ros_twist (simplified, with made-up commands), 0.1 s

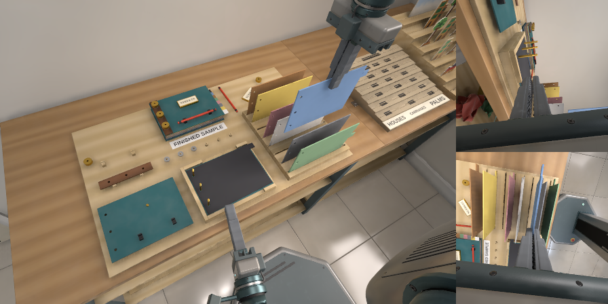R 475 -149 297, -4 0 -100, -100 0 4, 2. L 374 168 61, 96 -26 -9, 9 0 100, 6. Base. Camera 201 310 695, 45 -30 -84, -47 -88 6

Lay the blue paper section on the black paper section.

right_twist: {linear: {x: -0.023, y: 0.212, z: -0.032}, angular: {x: 0.01, y: 0.68, z: 0.00}}
right_gripper: {position: 0.000}
left_twist: {linear: {x: -0.030, y: -0.020, z: 0.073}, angular: {x: 0.01, y: -0.70, z: 0.00}}
left_gripper: {position: 0.008}
cmd_vel: {linear: {x: 0.000, y: 0.000}, angular: {z: 0.00}}
